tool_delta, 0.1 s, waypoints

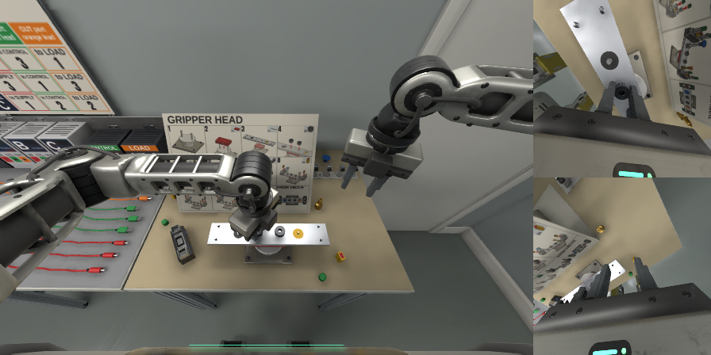R 200 306 242, 0 100 0, 91 0 -42, 42. L -22 422 193, 0 100 0, 58 0 81, 24. Base. Head 0 49. Camera 1360, 0 75 66, 100 0 0

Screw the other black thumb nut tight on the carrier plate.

R500500500500501500500 L500499501500500513476 B500500500 E500496
